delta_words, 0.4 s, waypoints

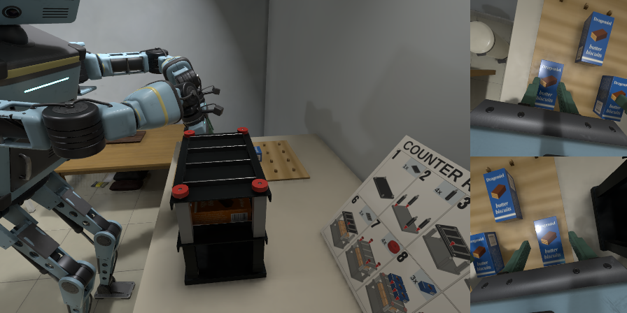R -88 390 735, 34 94 4, 10 0 -100, 76. L -107 390 930, 34 94 3, 9 0 -100, 35. Base. Camera 1307, -1 48 88, 100 2 0

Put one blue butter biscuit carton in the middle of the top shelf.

R left 1 down 14 away 2 L down 15 near 1 open 40 B500500500
